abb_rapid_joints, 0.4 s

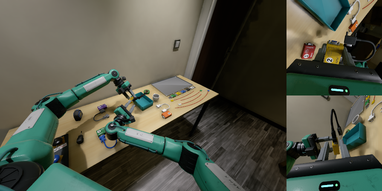R joints 55 -19 -88 78 -37 -95 135, 571 269 160, 100 -1 0, 0 -64 -77, 30. L joints 67 53 -61 80 112 -81 22, 657 305 138, 0 -64 -77, 0 -77 64, 44. Torso joints 592. Camera 138 33 597, 75 27 -60, 34 -94 0
T_ROB_R: MoveAbsJ [54.6,-19.0,-88.1,78.2,-36.7,-95.3,134.6], vmax, fine, tool0;
T_ROB_R: g_MoveTo 29.8;
T_ROB_L: MoveAbsJ [67.0,53.2,-61.5,80.2,111.6,-81.5,21.9], vmax, fine, tool0;
T_ROB_L: g_MoveTo 44.2;
Set_torso [591.6];

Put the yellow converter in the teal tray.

T_ROB_R: MoveAbsJ [55.6,-19.1,-86.6,73.8,-35.9,-90.7,135.9], vmax, fine, tool0;
T_ROB_L: MoveAbsJ [67.0,53.1,-61.4,80.1,111.7,-81.5,21.9], vmax, fine, tool0;
T_ROB_L: g_MoveTo 31.3;
